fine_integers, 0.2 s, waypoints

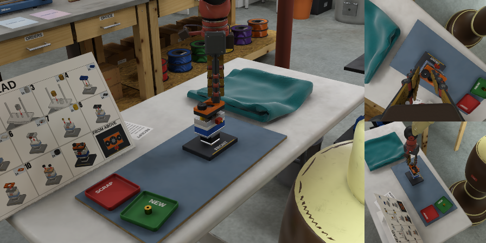R 549 -328 164, 0 0 -100, -53 85 0, 33. Camera 4 551 631, 53 -70 -47, -81 -58 -6
54877,-32760,16434,-8675,30160,-26,3307

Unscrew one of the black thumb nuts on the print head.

54954,-32801,16446,-434,31353,9,3310
